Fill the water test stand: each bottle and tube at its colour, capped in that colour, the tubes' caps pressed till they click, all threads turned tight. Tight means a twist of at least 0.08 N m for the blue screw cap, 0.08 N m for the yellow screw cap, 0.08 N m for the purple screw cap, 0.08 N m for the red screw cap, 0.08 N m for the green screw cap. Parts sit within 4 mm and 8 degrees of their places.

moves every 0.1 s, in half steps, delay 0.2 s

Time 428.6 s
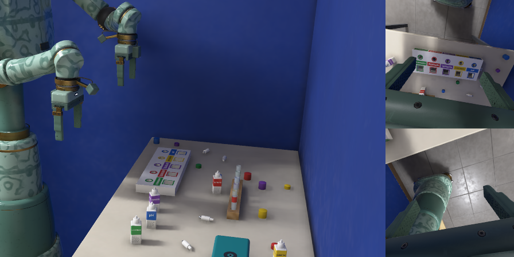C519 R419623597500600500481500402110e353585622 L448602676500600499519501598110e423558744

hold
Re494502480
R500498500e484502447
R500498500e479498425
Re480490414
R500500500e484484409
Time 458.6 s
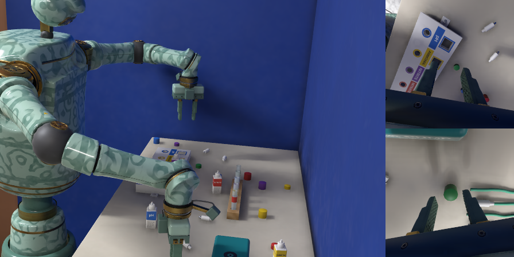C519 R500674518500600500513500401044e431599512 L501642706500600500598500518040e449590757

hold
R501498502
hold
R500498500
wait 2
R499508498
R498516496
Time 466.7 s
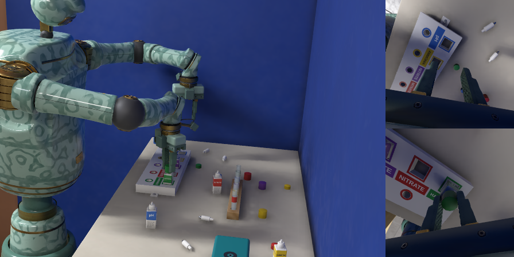C519 R490665638501600499554499416025e463598572 L501642706500600500598500518040e449590757

R497506499500618500500
R497506499500618500500
R497506499501618502500
R496506500501618502500
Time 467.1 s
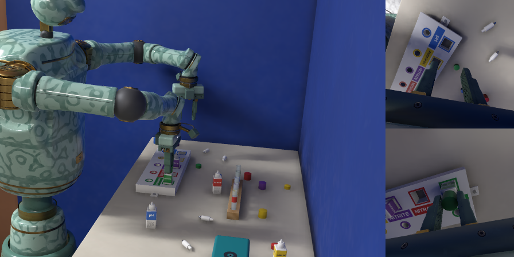C519 R490665638501600499469500405025e464592573 L501642706500600500598500518040e449590757

R496506500500616500500
R494506501500592500500e500470513
R490508503499572503500e494420548
R492508502499558503500e482392575
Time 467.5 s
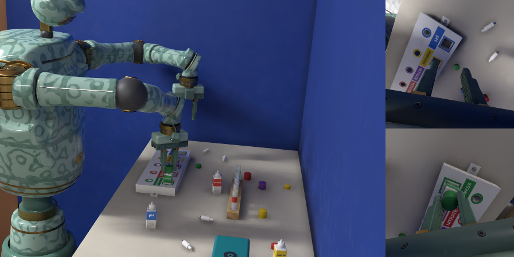C519 R490665638501600500408501461025e464586575 L501642706500600500598500518040e449590757

R496506497498536501500e484434551
R496506497
hold
hold
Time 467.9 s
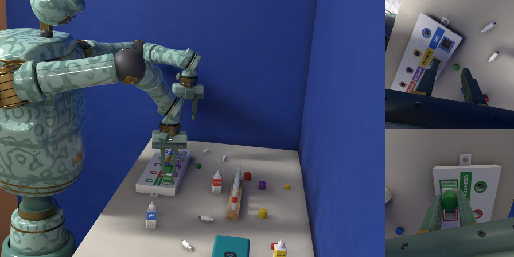C519 R490665638502600500400502495025e462570585 L501642706500600500598500518040e449590757

R500500500500500500500
hold
hold
hold
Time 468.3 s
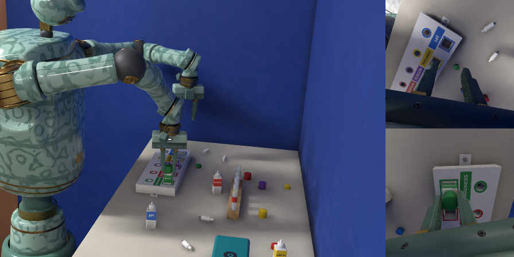C519 R490665638502600500400502494025e462569585 L501642706500600500598500518040e449590757

R499500498500500500510
hold
hold
hold
R498498501500496500500
